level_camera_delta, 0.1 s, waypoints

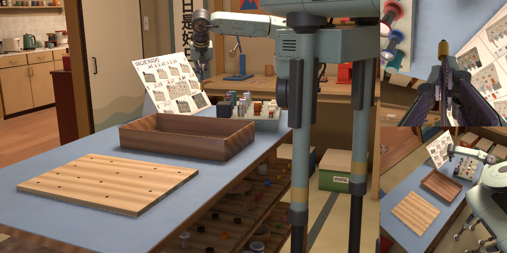R 36 237 1717, -1 87 49, -100 0 -2, 5. Base. Camera 439, -1 25 97, 100 4 0

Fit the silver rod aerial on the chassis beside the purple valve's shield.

R566500579500502500495 B500501500
